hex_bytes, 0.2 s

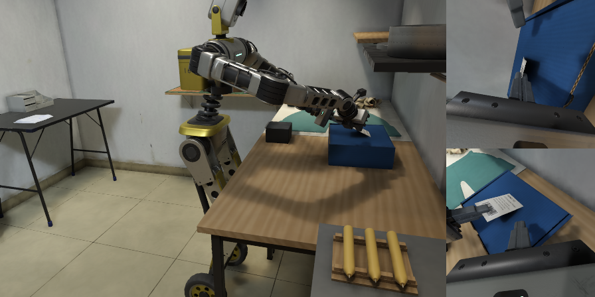R 512 399 1279, 56 64 53, 69 0 -73, 0. L 503 412 1392, 83 38 -42, -37 92 10, 0. Base. Camera 1307, -1 34 94, 100 4 0

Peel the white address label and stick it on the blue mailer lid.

800800800800800800FF97FA87680C7A57FF7EEFFF800800800
